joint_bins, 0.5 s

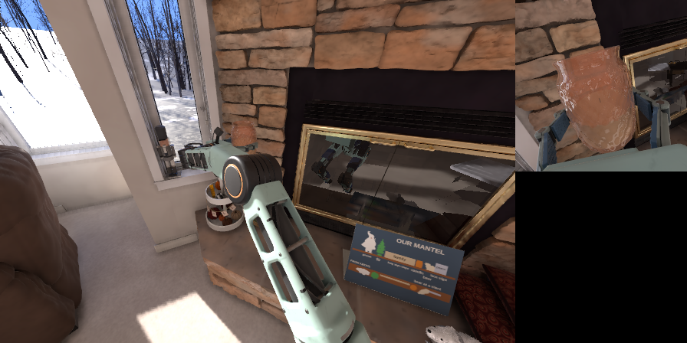R joints -27 51 17 60 -101 81 -73, 762 192 647, 76 -64 -10, -64 -77 2, 112. Torso joints 97. Base. Head 0 31. Camera 11 136 941, 86 0 -52, 0 -100 0

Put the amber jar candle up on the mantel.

148 105 137 106 134 100 80 190 129 128 128 128 128 128
